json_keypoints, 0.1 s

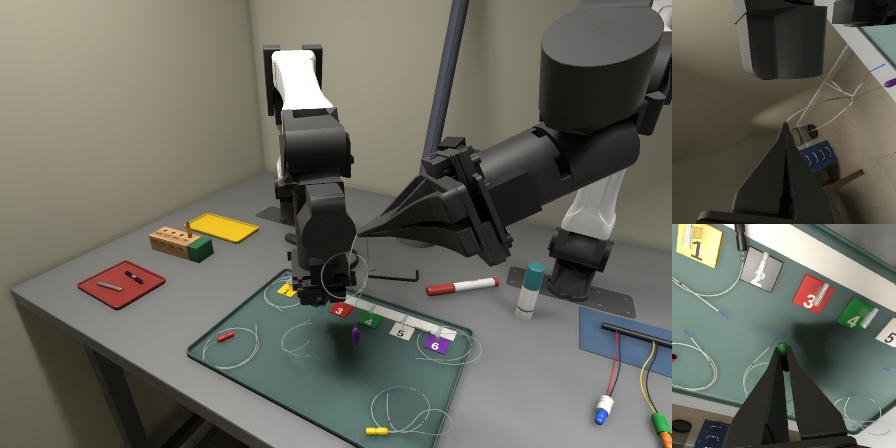R 356 -39 53, 4 5 -100, -59 81 1, 7. L 468 89 258, 51 -74 -43, -3 49 -87, 0. Camera 751 217 422, -77 -44 -46, -49 87 -1
{"right": {"points": [351.2, -44.7, 172.7, 364.2, -50.2, 52.7, 348.0, -28.1, 53.1]}, "left": {"points": [406.6, 178.4, 310.0, 467.9, 94.3, 249.4, 468.4, 84.5, 266.8]}}

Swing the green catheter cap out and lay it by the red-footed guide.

{"right": {"points": [347.7, -48.0, 158.0, 357.3, -53.8, 37.9, 343.0, -34.7, 38.3]}, "left": {"points": [411.3, 180.6, 329.9, 468.0, 95.2, 266.9, 468.3, 85.0, 284.1]}}
